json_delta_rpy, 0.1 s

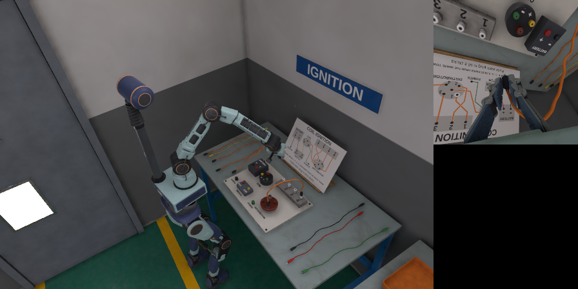R 557 -246 228, 46 26 -85, -48 88 1, 14. Base. Camera -427 -1193 1518, 39 66 -65, 79 -60 -14

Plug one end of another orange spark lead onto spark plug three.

{"arm": {"position": {"x": -6.5, "y": -17.1, "z": -7.7}, "rotation": {"roll": 0.2, "pitch": -0.6, "yaw": -6.6}, "grip": 0.00}}
